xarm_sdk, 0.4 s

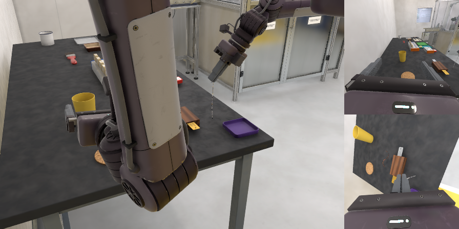R 490 -36 989, 31 47 -82, 10 -88 -47, 2. L 355 428 1076, 96 -26 -11, -27 -96 -12, 110. Camera -158 645 1344, 70 -54 -47, -62 -78 -2
right.set_servo_cartesian([489.8, -36.2, 989.4, -150.4, -18.8, -4.0])
right.set_gripper_position(17)
left.set_servo_cartesian([354.5, 427.5, 1076.3, -131.5, -80.7, -63.9])
left.set_gripper_position(850)

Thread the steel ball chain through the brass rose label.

right.set_servo_cartesian([489.9, -35.8, 989.5, -150.4, -18.9, -4.0])
right.set_gripper_position(46)
left.set_servo_cartesian([354.4, 427.6, 1076.2, -131.5, -80.7, -63.8])
